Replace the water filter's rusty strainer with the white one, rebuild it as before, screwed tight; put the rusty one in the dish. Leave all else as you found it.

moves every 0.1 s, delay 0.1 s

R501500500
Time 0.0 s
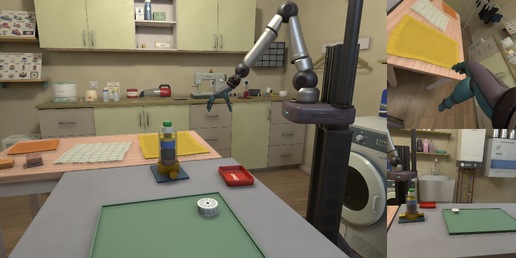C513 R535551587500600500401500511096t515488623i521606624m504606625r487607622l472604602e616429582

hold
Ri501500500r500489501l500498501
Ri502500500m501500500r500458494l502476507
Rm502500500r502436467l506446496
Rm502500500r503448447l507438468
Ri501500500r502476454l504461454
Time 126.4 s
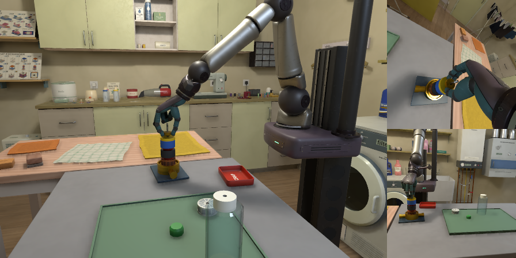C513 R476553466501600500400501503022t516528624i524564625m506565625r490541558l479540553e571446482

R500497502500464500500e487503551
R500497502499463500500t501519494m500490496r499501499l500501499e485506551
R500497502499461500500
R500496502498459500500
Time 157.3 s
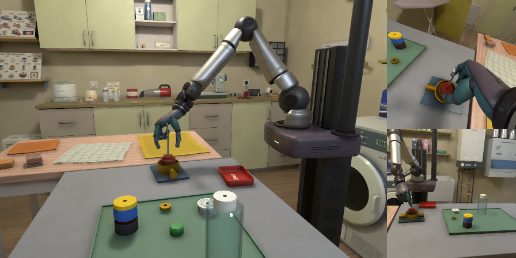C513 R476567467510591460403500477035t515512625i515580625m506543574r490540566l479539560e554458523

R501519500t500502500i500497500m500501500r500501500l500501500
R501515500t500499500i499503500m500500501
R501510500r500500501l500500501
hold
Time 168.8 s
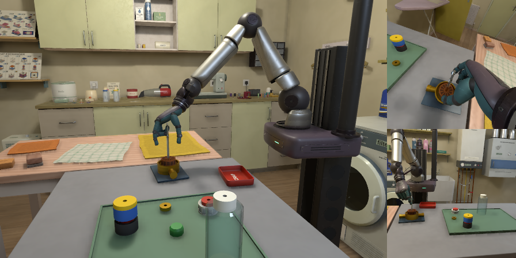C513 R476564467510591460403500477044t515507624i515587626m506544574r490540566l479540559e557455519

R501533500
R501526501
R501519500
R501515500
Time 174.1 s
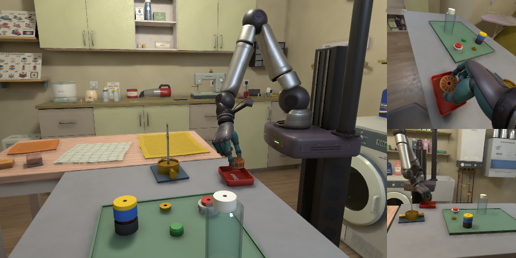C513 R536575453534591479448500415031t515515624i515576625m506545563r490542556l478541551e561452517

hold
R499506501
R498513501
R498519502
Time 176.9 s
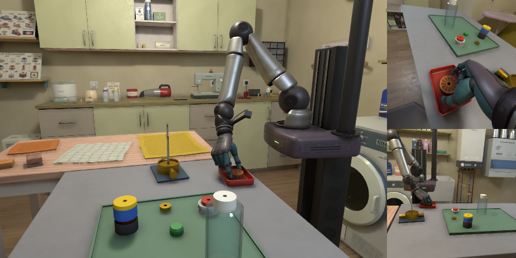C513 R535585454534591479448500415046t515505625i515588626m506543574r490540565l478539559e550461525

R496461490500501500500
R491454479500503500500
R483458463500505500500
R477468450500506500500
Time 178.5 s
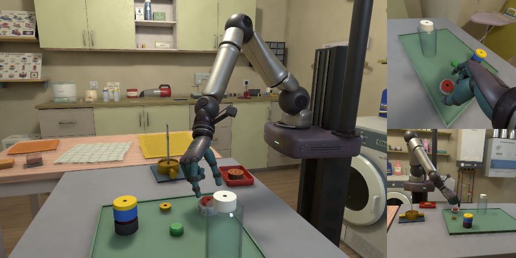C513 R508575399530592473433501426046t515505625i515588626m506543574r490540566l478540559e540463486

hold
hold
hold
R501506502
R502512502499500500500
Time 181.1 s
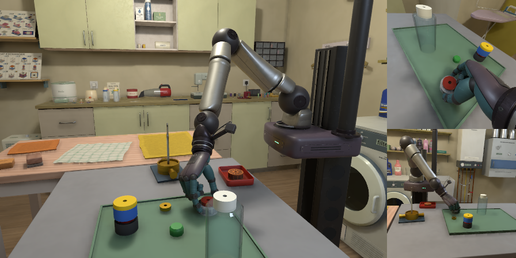C513 R508585397530591472432500426034t515512625i515578626m506543574r490540566l478540559e529474491

Rt502519498i502483497l501500497
Rt501518498m500500497r500500497
R500496501t501519497i502482496m500500497r500500497l501501498
R500490501i502481496m500500497l501500498
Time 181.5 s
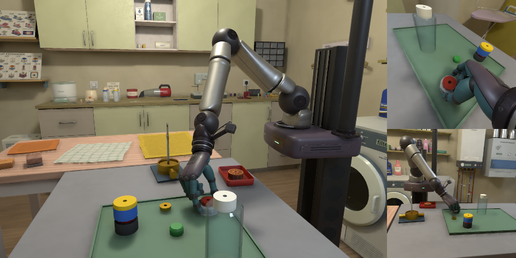C513 R508585397530591472432500426031t515514625i515577625m506543571r490540563l479540557e529474491

R499482504500502500500m500500497r500500497l500500498
R498474509500504500500m500500497l500500498e526472492
R494465518500506500500m500500497r500501497l500500498e535465495
R489457528500509500500e544459499
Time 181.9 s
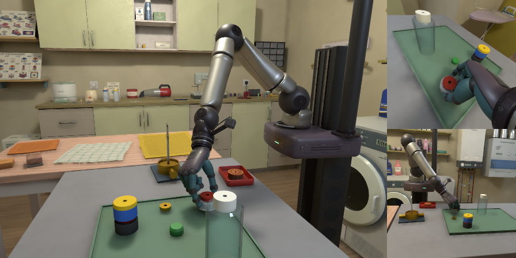C513 R507580398529591472431500427031t515514624i515576625m506543568r490540560l479540554e533469490

R484452537500511500500m500500497r500501498l500501498
R481450545500512500500
R479451550500513500500m500501498r500501498
R478453553500513500500
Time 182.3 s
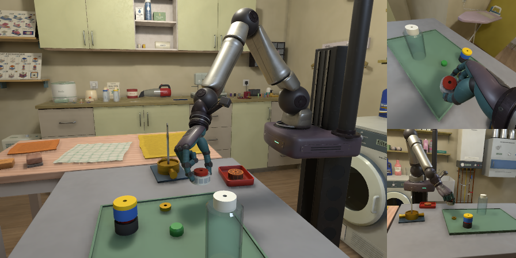C513 R502566408526591469424500436031t515514624i515576625m506544564r490541558l478541552e548456490

R477455555500513499500t502518497m500501499l500501499
R476457556500513499500r499501499
R476459557500513500500
R475460559500513500500
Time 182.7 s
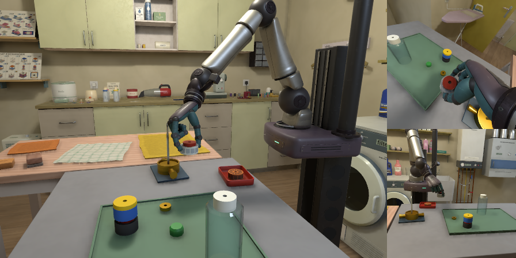C513 R494551425521591465415500448031t515514624i515576625m506545563r490542556l478542551e564448493

R474463560500513500500
R473466561500513500500
R474471559500513500500
R476477557500512500500
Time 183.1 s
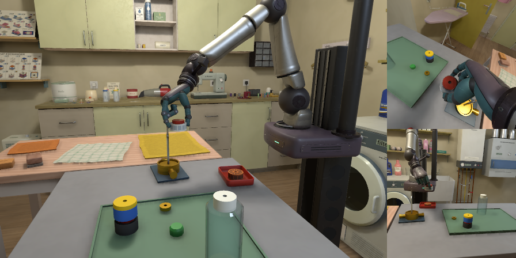C513 R485539444516591462408500461031t515514624i515576625m506545563r490543556l478542551e573444496

R479487550500510500500
R483498542501508500500
R488507531501507500500
R492510520500505500500
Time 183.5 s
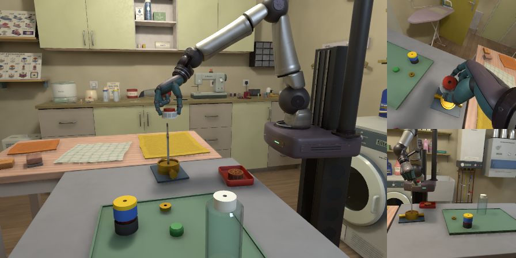C513 R477534461511591461404500473031t515514624i515576625m506545563r490543556l478542551e574444498

R496509512500504500500
hold
hold
hold
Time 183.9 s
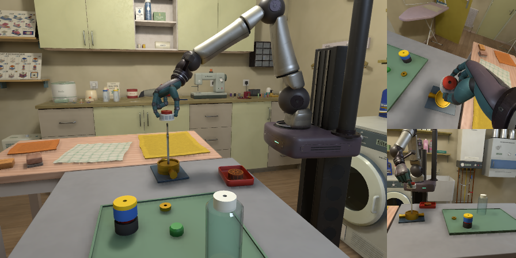C513 R475537466509591460403500477031t515514624i515576625m506545563r490543556l478542551e572445499

hold
R501500500
R502501501
R502502501
R502504501
R502505501
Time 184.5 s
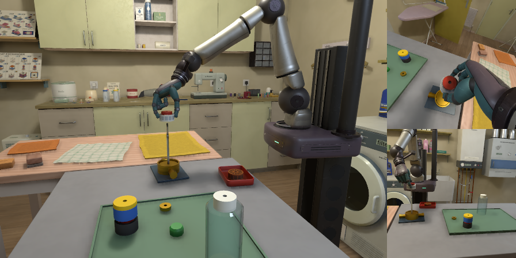C513 R475537466509591460403500478031t515514624i515576625m506545563r490543556l478542551e572445499

R502506501
R501506501
R501506501
R501506500
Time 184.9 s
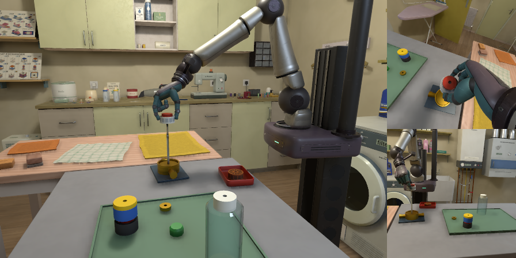C513 R475539467509591461403500478031t515514624i515576625m506545563r490543556l478542551e571445499

R501506500
R501505500
hold
R501501501
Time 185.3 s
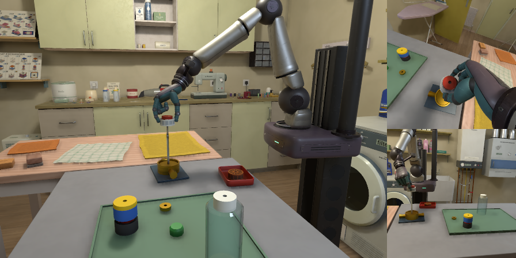C513 R475542467509591460403500478031t515514624i515576625m506545563r490543556l478542551e569446500

hold
hold
R501505501
R501510501
R501515501
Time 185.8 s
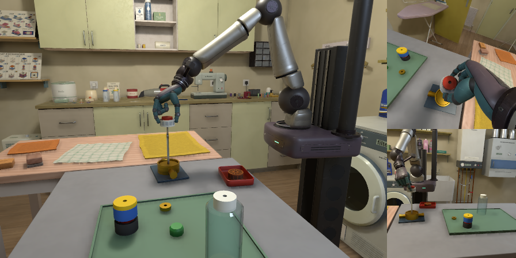C513 R475542467509591461403500478031t515514624i515576625m506545563r490543556l478542551e569446500

R501518501
R501524500
R501529500
R501534500
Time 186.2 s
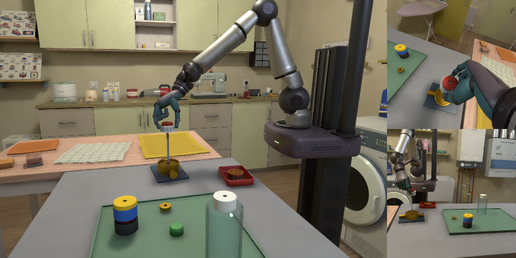C513 R475548467509591461403500478031t515514624i515576625m506545563r490543556l478542551e566447501

R501537501e475513511
R502539501
R502539501
R501539501
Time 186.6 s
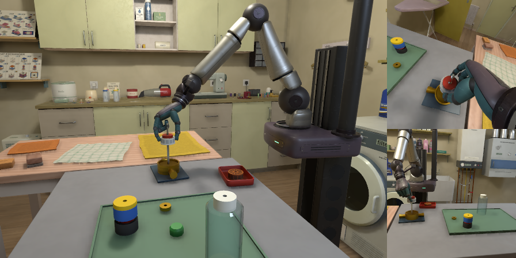C513 R475560466509591460403500478031t515514624i516576625m506545563r490543556l478542551e558451505

R501538501
R501533501
R501526501
R501519501
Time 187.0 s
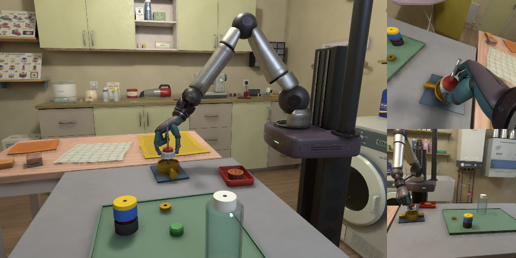C513 R475573467509591460403500478031t515514624i516576625m506545563r490543556l478542551e549458512

R501513500
R501508501
hold
hold
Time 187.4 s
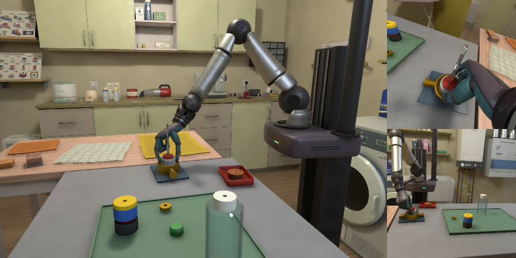C513 R475578467509591460403500478031t516514624i516576625m506545563r490543556l478542551e546462517

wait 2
Rt501509499i501491499
Rt499500500i500499500
Rt500498500i500502500
Rt500496500i500504500
Rt500490500i500511500m500499503r500499502l500499501
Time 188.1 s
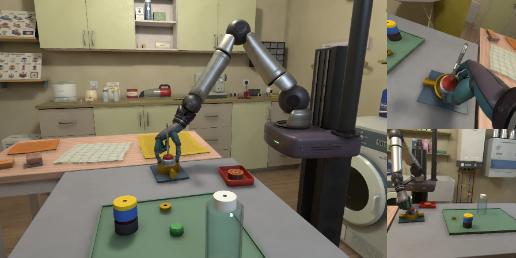C513 R475578467509591460403500478034t516513624i516578625m506545563r490543556l478542551e545462517

Rt500490500i500511500m500499506r501497503l501498505
Rt499489500r500498506l500499503
Rt499497500i499503500m500500506r500499504l501499506
Rt499501500i499500500m500500506r500500503l501499504
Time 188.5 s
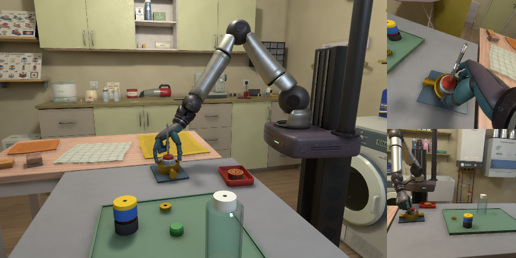C513 R475578467509591461403500478048t516503625i516589625m506544568r490540559l478540554e545462517

Rt500503500r500500502
R501495500i500499500m500500503r500500502l500499502
R501487500r500500502
R501476500r500500502l500500501
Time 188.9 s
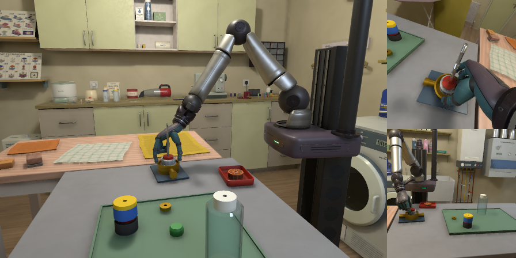C513 R475578467509591460403500478047t515504624i515589625m506543574r490540563l479539558e546462517

R501464500r500500502
R501455499r500500502
R501449500
R502448500
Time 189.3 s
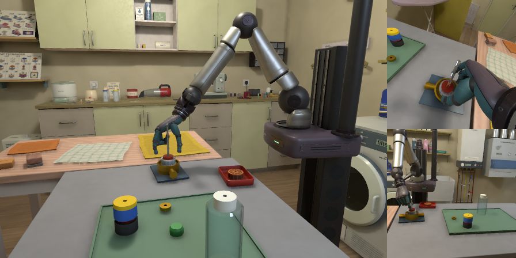C513 R475568467509591460403500478047t515504624i515589625m506543574r490540565l478539559e552455510

R501447501
R501447501
R501447501
R500449493499498500500
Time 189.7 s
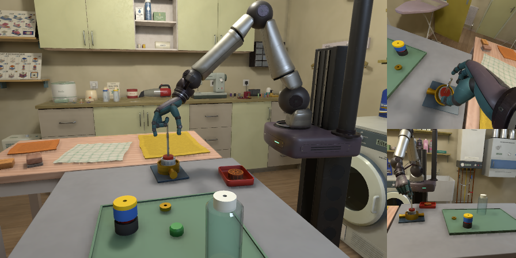C513 R475551467509591461403500478047t515504624i515589625m506543574r490540566l478539559e564448502

R497452479498495500500
R493463463498493499500
R490478448498491499500
R489494440497491499500
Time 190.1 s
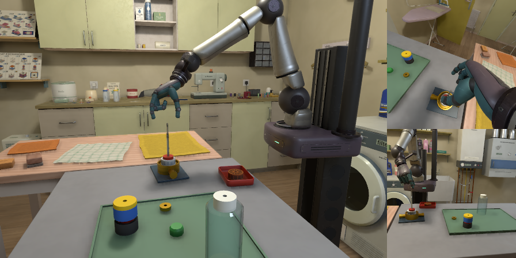C513 R474536461511591460403500474047t515504624i515589625m506543574r490540566l478539559e570445498

R488505435497491499500
R489512435497491499500
R489516435497490499500
R489519436497490499500
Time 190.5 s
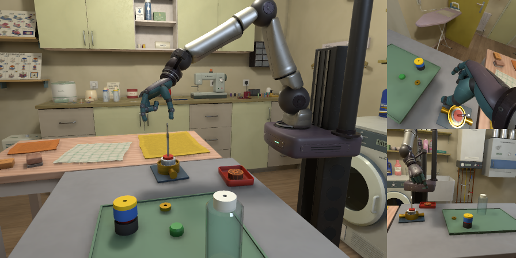C513 R470536441516590459407501464047t515505624i515589625m506543574r490540566l478539559e562448494

R489522436497491499500
R488524437496491499500e462528475
R489525437496491499500e462531473
R489526438497491499500
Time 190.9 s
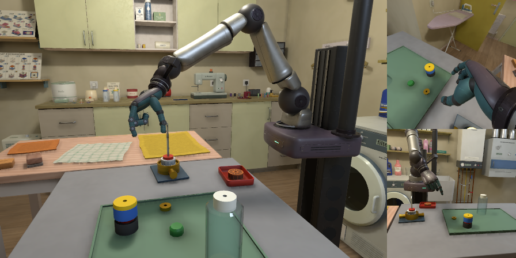C513 R467543420523588458411501454047t515505624i515589625m506543574r490540566l478539559e549456488

R489527439497491499500
R489529440497491499500
R489530442497491499500
R490529446497492499500
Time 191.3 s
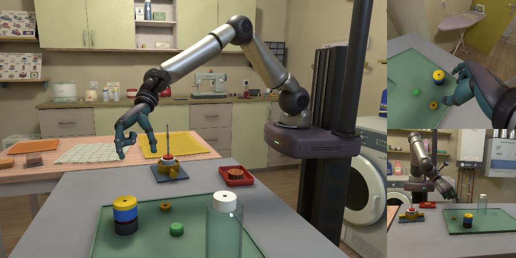C513 R463552399529586458417501444047t515505624i515589625m506543574r490540566l478539559e537468478

R492526454498493499500
R495522464498494499500
R496516475
R498511485499498500500
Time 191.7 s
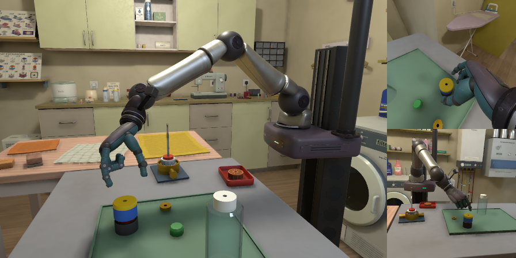C513 R460561383534585459422501437047t515505624i515589625m506543574r490540566l478539559e529481468

hold
hold
hold
hold
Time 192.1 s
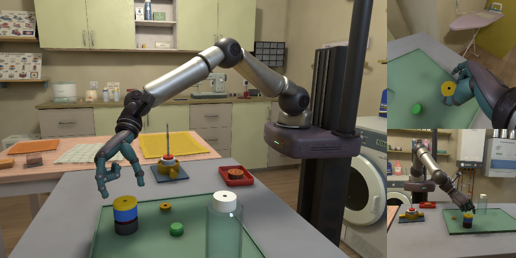C513 R459564379535584459423500436047t515505624i515589625m506543574r490540566l478539559e527486466

Ri500501500m500500501
Rt500496501i502505501m499501512
Rt500490500i505511500m498512533
Rt500486499i506514499m499542547
Rt500487498i507512498m501556538
Rm502549518
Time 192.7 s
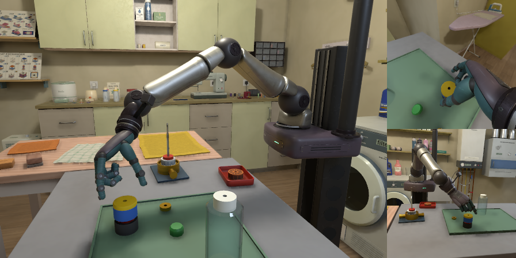C513 R459564379535584459423500436066t515495625i519599626m505554607r490540566l478539559e527486466

Rm502529503
hold
hold
R501505501t500512501i500488501m500488500
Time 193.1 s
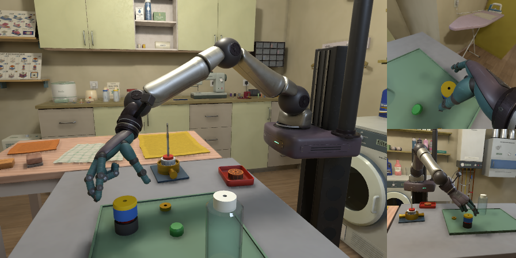C513 R459564379535584459423500436096t515488623i524606624m506605625r490540566l478539559e527486466

R501513502499499501500t500516501m500488500
R501523502t500515501i500487501m500489500
R500530502t500502500i500501500m500499500
R501534501500500500500t500508501i500495501m500494500r500500499l500500499
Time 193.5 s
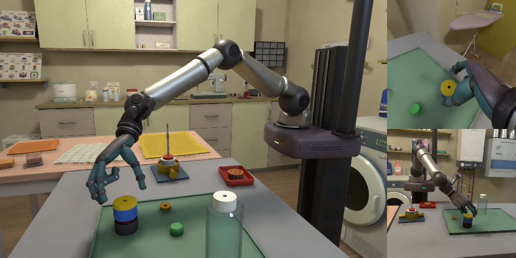C513 R459567379534584459424500435077t515502624i524594625m506595625r490540566l478539559e526487466

R501535500t500502500i500497500m500495500r500501500l501500500
R501532501i500497500
R501527501i500499499m500498500r500500501l500500501
R501521501t500502500i500501500m500498500
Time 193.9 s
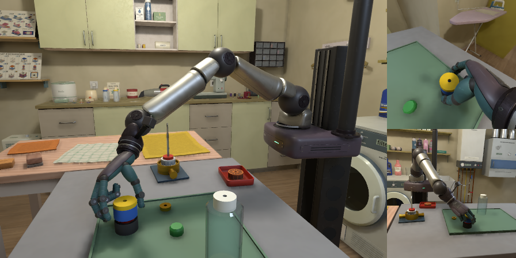C513 R459579379535584459424500435069t515506625i524590626m506589626r490540566l479539559e523494466

R501515501t500510500i500497500m500495499r500500498l500500499
R501509501t500499500i500499500m500500499r499500500l501500500
Rt500497500m500501500r499500500
Rr500500501l500500501
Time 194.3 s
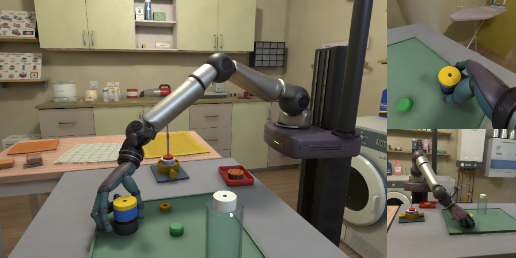C513 R459585379535584459424500435062t515511625i524589626m506586625r490540565l479539559e521498466

hold
hold
Rt500504500i500496500m500495500
hold
Rt500504500i500496500m500495500
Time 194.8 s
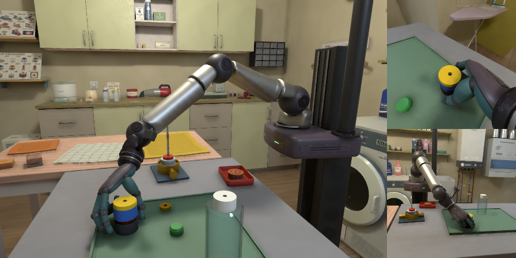C513 R459585379534584459424500435065t515507625i524587626m506586625r490540566l479539560e521498466

Rt500504500i500496500m500495500
Rt500504500i500496500m500495500
Ri500496500m500495500
Rt500504500i500495500m500495500
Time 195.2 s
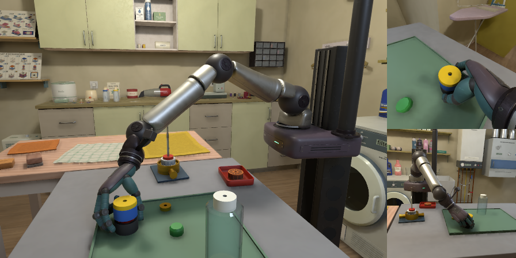C513 R459585379534584459424500435055t515511625i524582626m506580625r490540566l479539560e521498466

Rt500504500i500495500m500495500
Rt500504500i500495500m500495500
Rt500499500i500495500m500499500
Ri500495500
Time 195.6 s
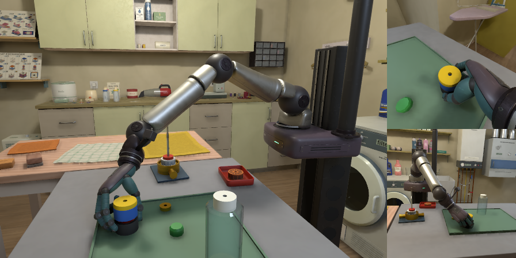C513 R459585379534584459424500435047t515514625i524577626m506576626r490540566l479539560e521498466

Ri500494500m500501500
Rt500513498i500495499m500494498r500500499l500500499
Rt501526495i499491498m500488497r500500497l501500497
R500498501t503536491i498487496m499484495
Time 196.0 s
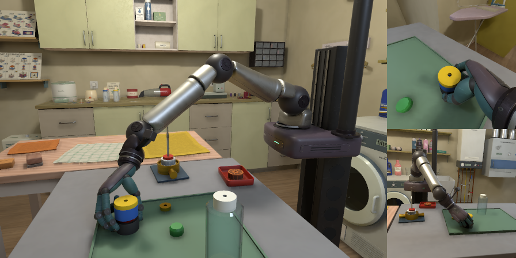C513 R459585379534584459424500435045t515514624i524574626m506575625r490540566l478539560e521498466

R500493501t503533492i498485496r500500497
R501486503t503533492i498483496m499483495r500500497l501500497
R503478509500502500500i499483496
R504473518500503500500m500484495r500500497e510472510
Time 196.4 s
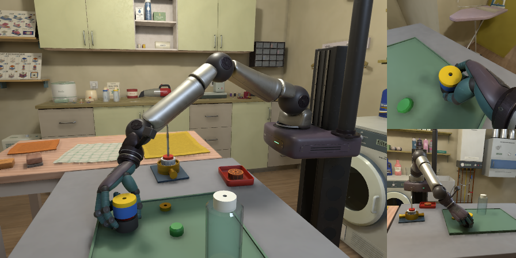C513 R459583379534584459424500435043t515515624i523574625m506574625r490540562l479539556e521497466

R506466531500505500500r500500497l500500498
R509461542500507500500
R511458551500508500500i498484496r500501497l500500498
R512457556500509500500
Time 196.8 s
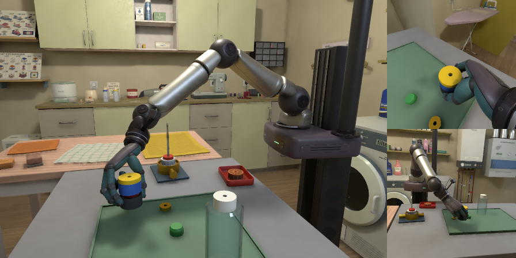C513 R461572389532584457420500441043t515515624i524573625m506574625r490540559l479539553e525486472

R512458559500509500500
R513459560500509500500r499501499l500501499
R513461561500509499500
R513462562500509499500
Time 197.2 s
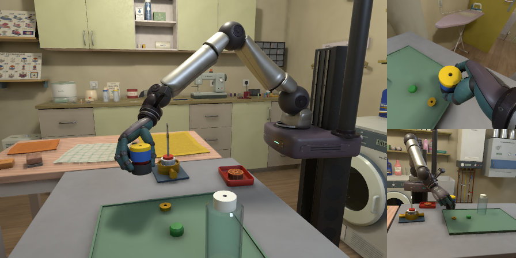C513 R464559407527584453414499449043t515515624i523573625m506574625r490541557l479540552e534470485

R513462563500509499500r500501499l500501499
R513463563500509500500
R514465564500509500500
R514467565500509500500e543474516
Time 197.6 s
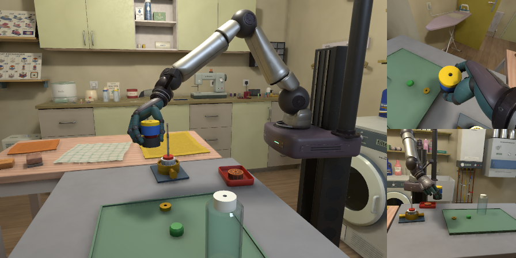C513 R468547427522584451409500459043t515515624i523573625m506574625r490542556l478541551e546458496

R514469566500509500500
R514471565500508499500
R513476562500508499500
R512483557500507499500
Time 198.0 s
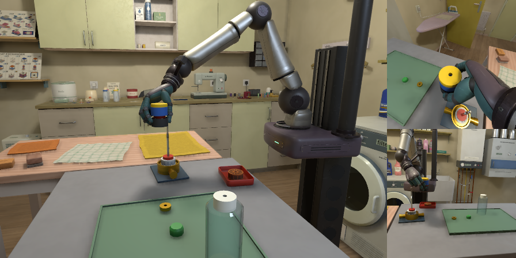C513 R472537449517584449405500468043t515515624i523573625m506574625r490542556l478541551e560450501

R510494548500506500500
R508502539500505500500
R506508527500504500500
R504509517500503500500
